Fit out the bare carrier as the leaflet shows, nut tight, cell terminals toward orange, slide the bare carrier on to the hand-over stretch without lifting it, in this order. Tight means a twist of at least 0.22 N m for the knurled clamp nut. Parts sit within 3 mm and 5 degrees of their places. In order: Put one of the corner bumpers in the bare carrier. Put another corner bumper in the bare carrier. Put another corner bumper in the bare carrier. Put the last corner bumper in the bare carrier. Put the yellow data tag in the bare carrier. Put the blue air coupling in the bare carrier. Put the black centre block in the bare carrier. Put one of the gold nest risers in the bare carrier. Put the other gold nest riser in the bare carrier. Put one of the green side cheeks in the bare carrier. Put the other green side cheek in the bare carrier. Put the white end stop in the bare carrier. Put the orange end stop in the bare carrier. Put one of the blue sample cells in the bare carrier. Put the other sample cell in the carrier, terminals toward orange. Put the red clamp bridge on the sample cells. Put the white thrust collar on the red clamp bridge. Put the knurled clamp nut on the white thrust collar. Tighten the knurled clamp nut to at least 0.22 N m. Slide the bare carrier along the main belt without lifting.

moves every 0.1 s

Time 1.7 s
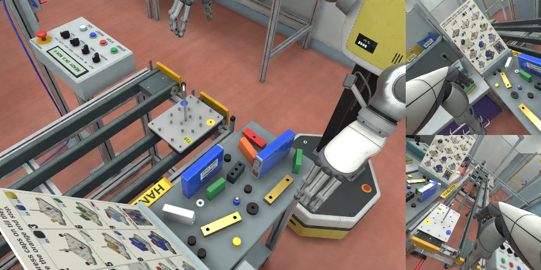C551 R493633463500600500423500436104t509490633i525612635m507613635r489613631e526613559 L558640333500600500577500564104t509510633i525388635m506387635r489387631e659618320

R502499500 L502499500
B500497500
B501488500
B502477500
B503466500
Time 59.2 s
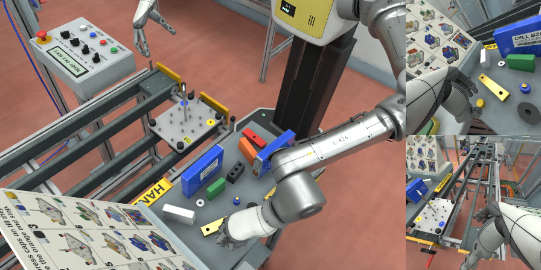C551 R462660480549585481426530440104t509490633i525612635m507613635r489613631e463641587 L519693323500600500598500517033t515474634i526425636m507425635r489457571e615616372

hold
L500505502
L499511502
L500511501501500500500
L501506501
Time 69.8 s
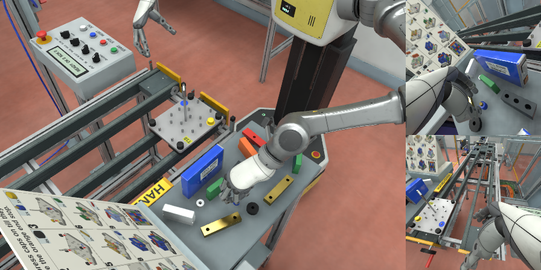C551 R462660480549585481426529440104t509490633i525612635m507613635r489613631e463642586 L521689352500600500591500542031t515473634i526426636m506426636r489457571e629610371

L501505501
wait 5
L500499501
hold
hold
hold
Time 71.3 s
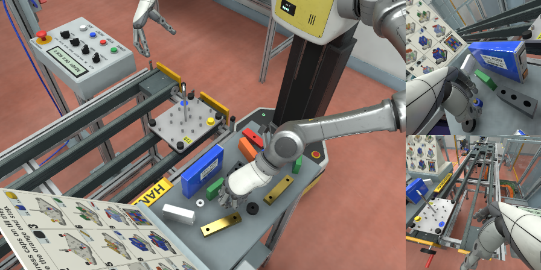C551 R462660480549585481426530440104t509490633i525612635m507613635r489613631e463642586 L521697353500600500591500543031t515473634i526426636m506426636r489457571e628614371

L501508501
L501503501
hold
Lt501497500i500504500m500504500
Lt501495500i500506500m500506500
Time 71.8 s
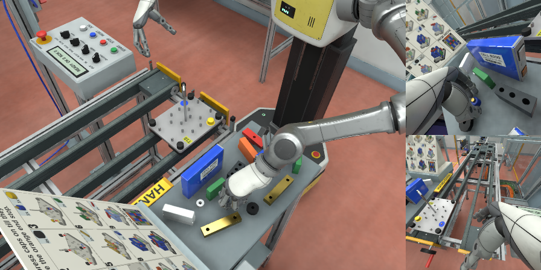C551 R462660480549585481426529440104t509490633i525612635m507613635r489613631e463643586 L521698353500600500590500543027t515472634i526427636m506428636r489457571e627615371

Li500506500
Lt501496501i500506500m500506500
Lt500497501i500506500m500506500
Lt501496500i500506500m500506500
Lt501494500i500506500m500506500
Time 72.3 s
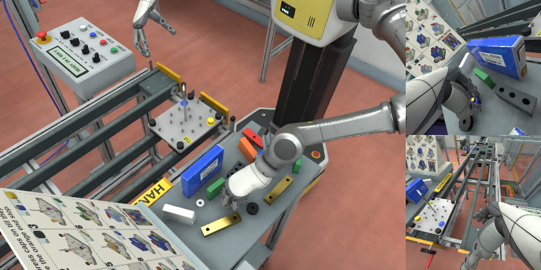C551 R462660480549585481426529440104t509490633i525612635m507613635r489613631e463643586 L521698353500600500590500543014t516466635i526437636m506436636r489457571e627615371

Lt500498499i500506499m500501499
Lt500497499i500503499m500502499
Lt501489497i499504498m500506497r500500499
Lt502481494i498507497m500509496r500500497
Lt502481494
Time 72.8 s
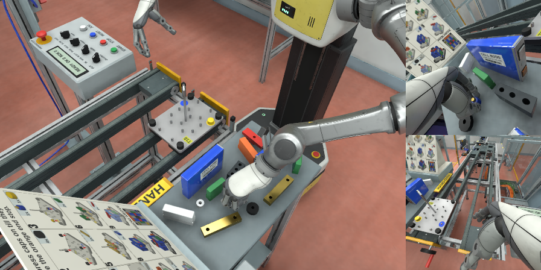C551 R462660480549585481426529440104t509490633i525612635m507613635r489613631e463643586 L521698353500600500590500543010t516465634i526439635m507437636r489457569e627615371

Lt502483494r500500497
L501495501t502484495m499509496r500500497
L501487501t501484495r500500497
L500477502t501484495r500500497
L499468506500502500500t501484495r500499497
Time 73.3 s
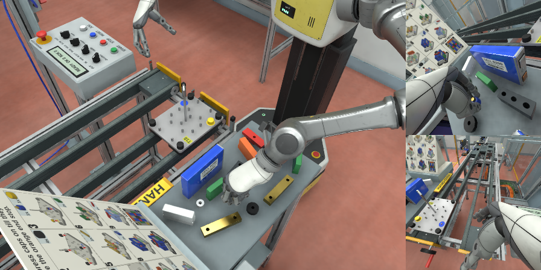C551 R462660480549585481426530440104t509490633i525612635m507613635r489613631e463643586 L521692353500600500591500542010t516465634i526439635m506437636r489456564e628613371

L495463514500504500500t501484495r500499497
L490461524500506500500t502483495i498508497r500499497
L487462532500508500500t502481494i498509497m500510496r500499498e491479503
L485464536500509500500t501483495i498508497m500509496e489480503
L485465537500509500500t502481494i498509497m500510496r500498499e487482503
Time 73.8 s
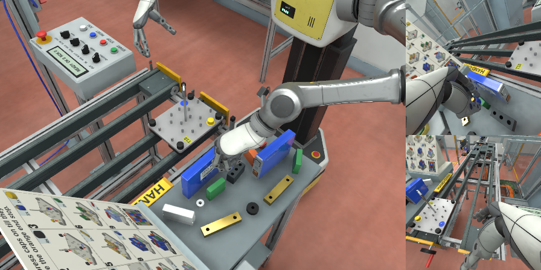C551 R462660480549585481426530440104t509490633i525612635m507613635r489613631e463643586 L514672368499600500595501530010t516464634i526439635m507437636r489455561e627602373

L485466537500509500500t502479493i497510496m499511495e485482504
L485467537500509500500t502481494i498509497
L485467537500509499500t501483495m500509496
L484466537501510499500t501484495i499508497
L484467539501510500500t501484495i498508497
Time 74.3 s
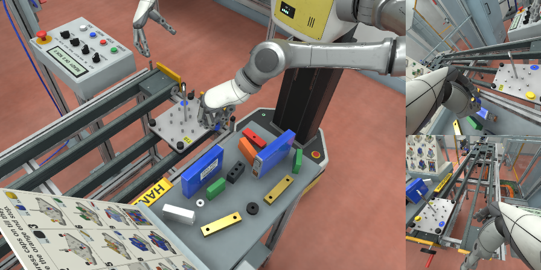C551 R462660480549585481426530440104t509490633i525612635m507613635r489613631e463643586 L506654388500600500599500513010t516465634i526439635m507437636r489453560e620592375

L483472540500510500500t501484495
L482477542500510500500t501484495e474486507
L482484544501511500500t501484495e472488508
L481490546500512500500t501484495
L480495547500512500500t501484495
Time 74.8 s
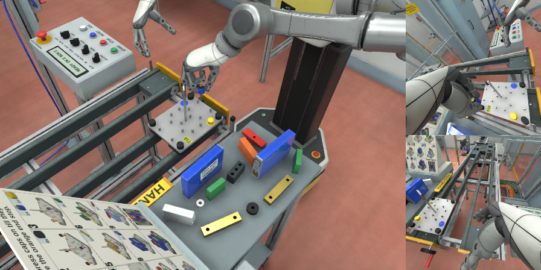C551 R462660480549585481426529440104t509490633i525612635m507613635r489613631e463643586 L496645412500600499600500492010t516465634i526439635m507437636r489453560e606586379

L480498548501512500500t501484495
L481505546501512501500t501484495
L482513543500511501500t501483495e465507510
L486525537500509500500t501482494m499509496e469512508
L489536529501507500500t502480493i498509496m499510495e472522505
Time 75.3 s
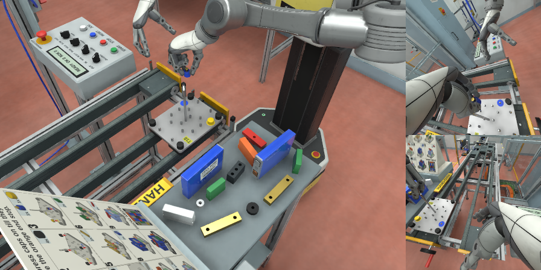C551 R462660480549585481426529440104t509490633i525612635m507613635r489613631e463643586 L486653435501600499596499473010t516465634i526439635m507437636r489453560e589588384

L493544520501505501500t502478492i498510496m499511494e478531501
L495548514500504501500t502477492e481535500
L497547511500503501500t502478492e484535500
L498544510500502501500t502478492m499512495e487535500
L498537508501502501500t502478492e491530500
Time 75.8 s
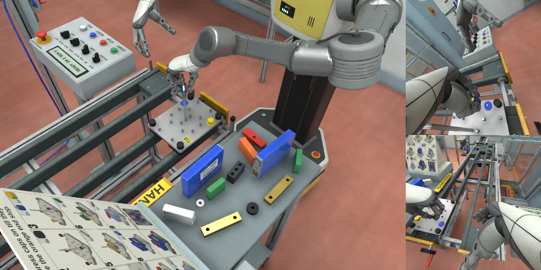C551 R462660480549585481426529440104t509490633i525612635m507613635r489613631e463643586 L483678442500600500594500467009t516464634i526439635m506437636r489453560e579604385

L499529506t502478492
L500521503500501501500t501485495i498507498m500509496
L501514501t501485495
L502508500t501485495
Lt501484495i498508497
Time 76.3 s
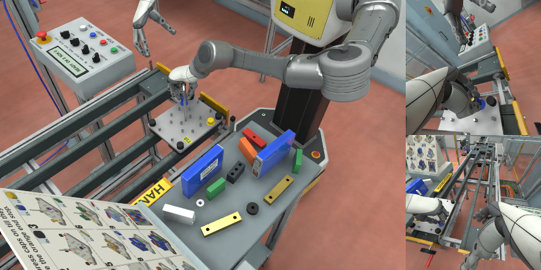C551 R462660480549585481426529440104t509490633i525612635m507613635r489613631e463643586 L482687443500600500594500465010t516464634i526439636m507437636r489453560e577613385

Lt501484495
Lt501484495
Lt501484495
Lt501484495
Lt501484495
L502499499t501484495
Lt500484495
Lt500484495
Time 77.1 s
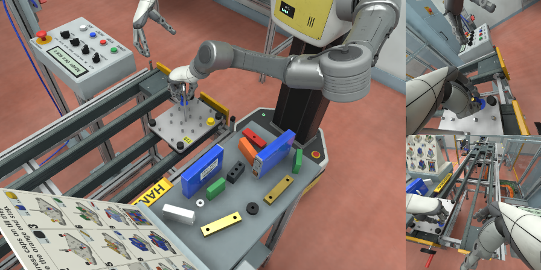C551 R462660480549585481426529440104t509490633i525612635m507613635r489613631e463643586 L482687443500600500594500465010t516464634i526439636m507437636r489453560e577614385

L502499500t500484495
Lt500484495
Lt500484495
L502500501t500484495
L502502502t500484495
L502504501t500484495
L502505500t500484495
L502505500t500484495
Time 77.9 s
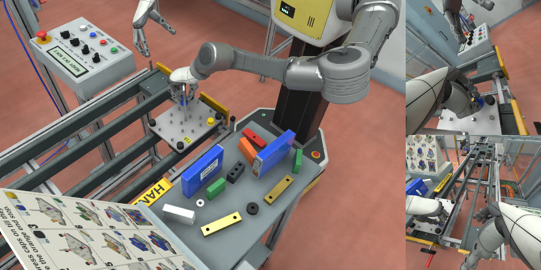C551 R462660480549585481426529440104t509490633i525612635m507613635r489613631e463643586 L482688443500600500594500465010t516464634i526439636m507437636r489453560e577615385

L502505500t500484495
L502505500t500483495
L502506500t500481494i498509497m500510495
L502507500t501479493m500511495
L502508500t501478492i498510496
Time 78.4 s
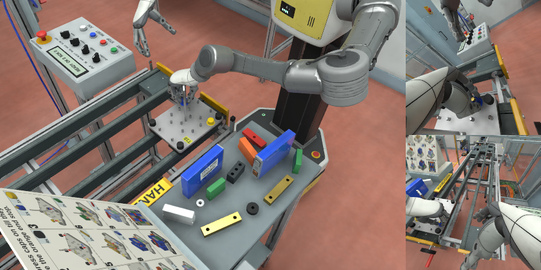C551 R462660480549585481426529440104t509490633i525612635m507613635r489613631e463643586 L482690443499600500594501465010t516465634i526439635m507438635r489453560e577617385

L502510500t501478492
L502509500t501478492
Lt501477492i498508497
Lt501477492
Lt501477492
Lt501477492
L502506500t500487496i498505498m499506497
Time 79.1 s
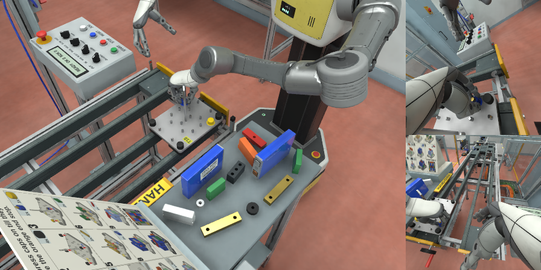C551 R462660480549585481426529440104t509490633i525612635m507613635r489613631e463643586 L482691443499600500594501465009t516465634i526440635m507438635r489453560e577618385

L503501500t500499500i500501500m500501500
L503498500500500500500t500501500i500499500m500499500
hold
Lt500501500i500499500m500499500
L502499500
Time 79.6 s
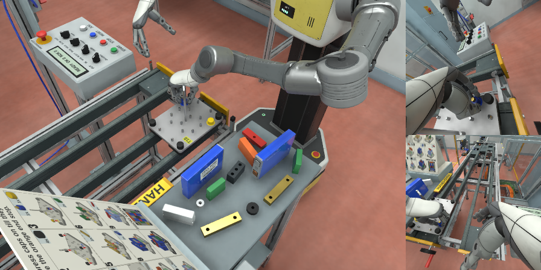C551 R462660480549585481426530440104t509490633i525612635m507613635r489613631e463643586 L482691443499600500594501465013t516467634i527438635m507436636r489453560e577618385

L502495500t499504500i500496500m500496500
L501488500499500500500t499507499i499489499m500491499r500502505
L502478500t500501500i499494500m500496499
L503468500500499499500t500502500i499495500m500497500r500502506e500473502
L507463497499495500500t499504500i500496500m500497500r500501505e505471500
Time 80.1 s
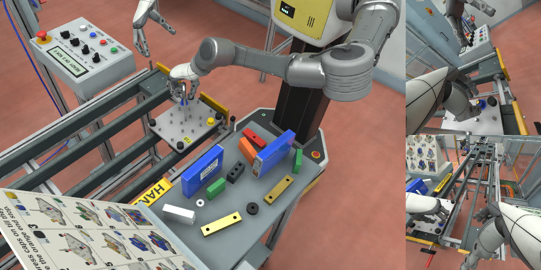C551 R462660480549585481426530440104t509490633i525612635m507613635r489613631e463643586 L483682443500600499594500466025t515470634i526430635m507429635r489455565e578611385

L513463493498488500500t499504500i500496500r500501505e511476497
L518468490498484500500t500502500e515481495
L519473490498482500500r500500502
L519478490497482500500r500500501
L519480490497482500500r500500501
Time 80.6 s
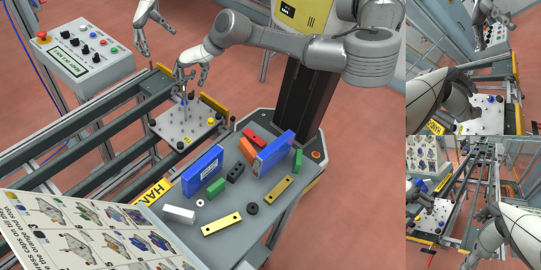C551 R462660480549585481426529440104t509490633i525612635m507613635r489613631e463643586 L491666438499600495600500493032t515474634i526426635m507426635r489456571e585600383

L519480490497482500500
L520480490497482499500
L520480490497482499500
L520481490497481499500
L519480489497481499500
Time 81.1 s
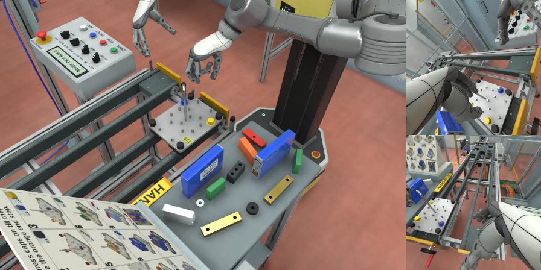C551 R462660480549585481426530440104t509490633i525612635m507613635r489613631e463643586 L501656432502600491596501527032t515474634i526426635m507426635r489456571e590592382

L519480489497482498500e502477507
L518480489497482498500
L517482489497482498500
L516486488497482498500
L515489487497481497500
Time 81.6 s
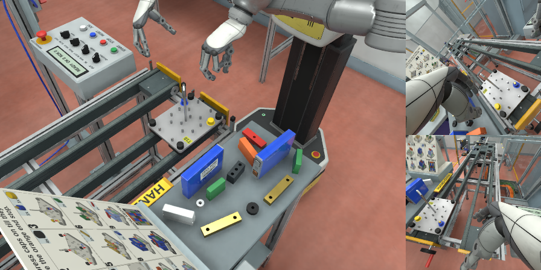C551 R462660480549585481426529440104t509490633i525612635m507613635r489613631e463643586 L510647426507599488582501557032t515474634i526426635m507426635r489456571e592582385

L513492486498481497500
L510496485498482497500
L509499484498482497500
L509500484498482498500
L509500484498482498500e494495505
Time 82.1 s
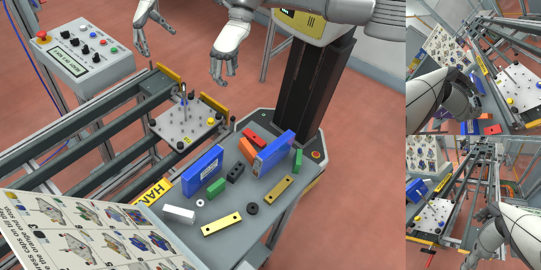C551 R462660480549585481426529440104t509490633i525612635m507613635r489613631e463643586 L515645418515598489558500582032t515474634i526426635m507426635r489456571e591579387

L509499484498482497500
L509499484498481497500e493494506
L509500484499481497500e495489508
L509500483499482497500e496484511
L509499483499483497500e495484512
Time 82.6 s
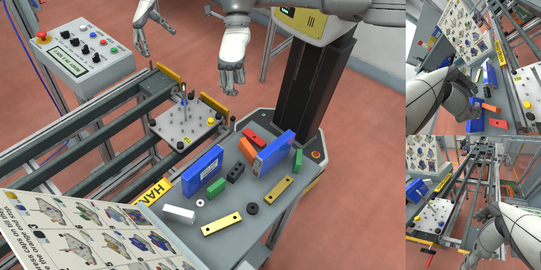C551 R462660480549585481426530440104t509490633i525612635m507613635r489613631e463643586 L519645409523597494527500596032t515474634i526426635m507426635r489456571e589573391

L509499484499482497500e494485512
L509501483499482497500e493486512
L507503482499482497500e492491510
L505506481500482497500
L503512480500482497500e487506503
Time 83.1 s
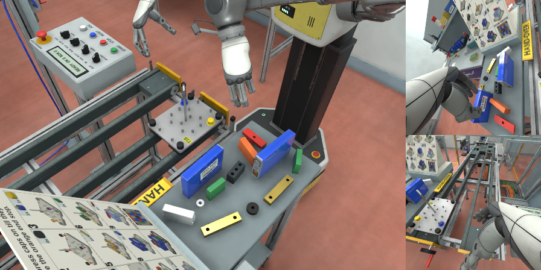C551 R462660480549585481426529440104t509490633i525612635m507613635r489613631e463643586 L523646400529596503493499600032t515474634i526426635m507426635r489456571e586567396

L501516478500482498500e483504507
L499518477500482498500e482509505
L499519477500482498500e482517500
L499521477500483498500
L499521477500483498500
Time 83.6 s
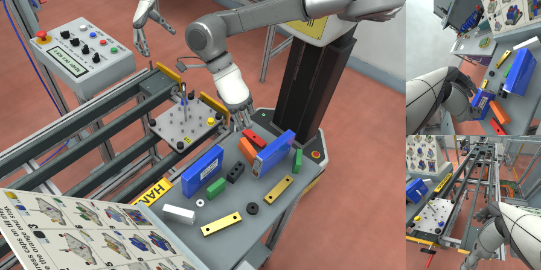C551 R462660480549585481426529440104t509490633i525612635m507613635r489613631e463643586 L522657388531594514460500592032t515474634i526426635m507426635r489456571e578573397

L499521477501482498500
L499521477501482498500
L499521477501483498500
L499522477501483498500
L499524479501483499500
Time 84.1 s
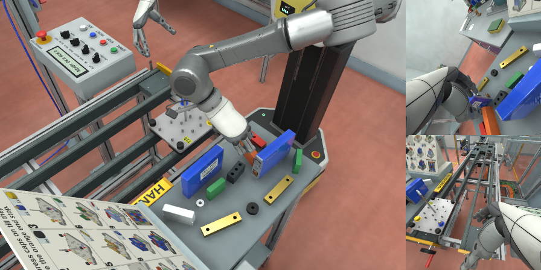C551 R462660480549585481426529440104t509490633i525612635m507613635r489613631e463643586 L520668376529592527432500573032t515474634i526426635m507426635r489456571e570588396

L500529482501486499500
L501531487501490499500
L501528494
L502521499
L502515501499500501500e494511503
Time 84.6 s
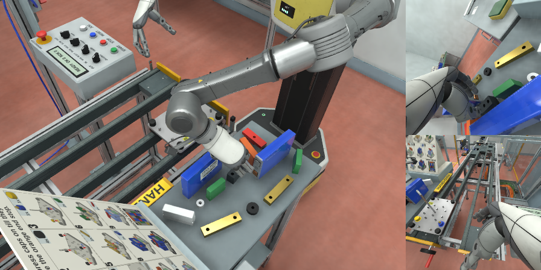C551 R462660480549585481426529440104t509490633i525612635m507613635r489613631e463643586 L519683370526591533421500562032t515474634i526426635m507426635r489456571e565602395

L502509501
hold
hold
hold
L502506500
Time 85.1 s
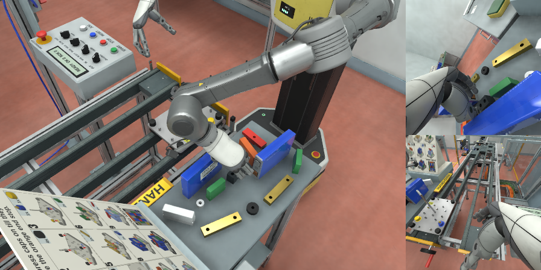C551 R462660480549585481426529440104t509490633i525612635m507613635r489613631e463643586 L519686370525591532421500561031t515474634i526426635m507426635r489456571e564603396

L502512501500501500500
L502515501
L502514501
L502512500
L502511500
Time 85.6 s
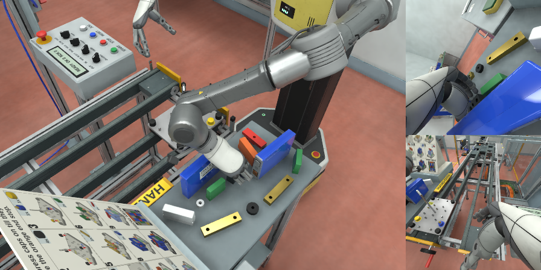C551 R462660480549585481426529440104t509490633i525612635m507613635r489613631e463643586 L519694370525591532422500562031t515473634i526426635m507426635r489456571e563607396

L501509501
L501506501
L501503500
hold
hold
Lt500498500i500501500m500501500
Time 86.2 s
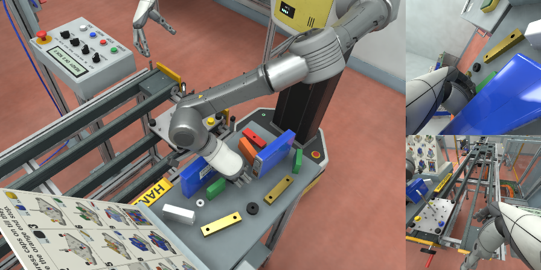C551 R462660480549585481426529440104t509490633i525612635m507613635r489613631e463643586 L519696370525591532422500562031t515473634i526426635m507426635r489456571e563610396

Lt501495500i500505500m500504500
hold
Lt501496500i500505500m500504500
Lt500501500i499500500m500504500
Lm500505500
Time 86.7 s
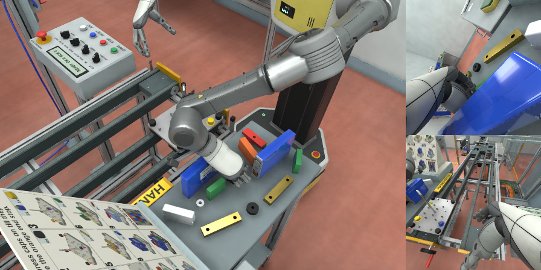C551 R462660480549585481426529440104t509490633i525612635m507613635r489613631e463643586 L519696370525591532421500562023t515469634i526430636m507430635r489456571e563610396

Lt500495499i499503499m500501499
Lt502484496i499508498m499504498r500500498
Lt503474492i499512497m499508496r500500497
Lt503474491i499513496m499511495r500500497
Lt502476491i498514495m500512495r500500497
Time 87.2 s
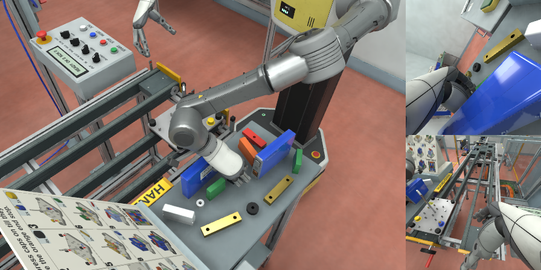C551 R462660480549585481426529440104t509490633i525612635m507613635r489613631e463643586 L519696370525591532421500562019t516466634i526431635m507431635r489456569e563610396

Lt502476491r500500497
Lt502476491r500500497
Lt502476491r500500497
Lt502476491i499514496r500499497
L502498501t502476491r500499497
L501491501t502476491r500499497
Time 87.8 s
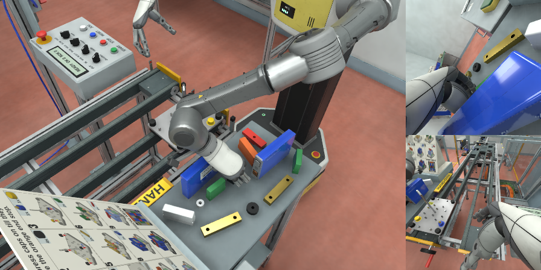C551 R462660480549585481426529440104t509490633i525612635m507613635r489613631e463643586 L519696371525591532421500562019t516466634i526431635m507431635r489455563e563610396

L501481500t502476492r500499498
L500470501500502500500t502476491
L500463503500505500500t502476491r499498499e501476504
L497460508500511500500t502476491
L495460511500516500500t502476491
